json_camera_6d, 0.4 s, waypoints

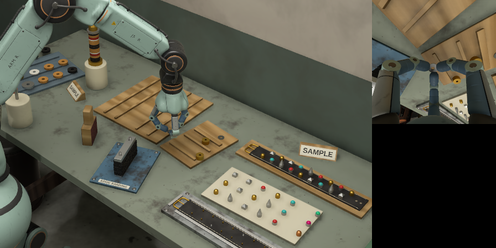R -43 24 1816, -3 82 58, 96 19 -22, 14, tips 0 -17 132, 12 7 133, -12 7 132. Base. Camera 1133, 2 -81 -58
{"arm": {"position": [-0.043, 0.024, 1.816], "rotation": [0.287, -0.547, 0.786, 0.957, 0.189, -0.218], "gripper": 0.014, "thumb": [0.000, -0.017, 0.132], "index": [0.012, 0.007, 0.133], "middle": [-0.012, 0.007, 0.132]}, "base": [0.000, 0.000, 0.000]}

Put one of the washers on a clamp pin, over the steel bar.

{"arm": {"position": [-0.106, 0.010, 1.764], "rotation": [0.288, -0.546, 0.787, 0.957, 0.191, -0.218], "gripper": 0.000, "thumb": [0.000, -0.016, 0.131], "index": [0.010, 0.005, 0.131], "middle": [-0.010, 0.006, 0.131]}, "base": [0.000, 0.000, 0.000]}
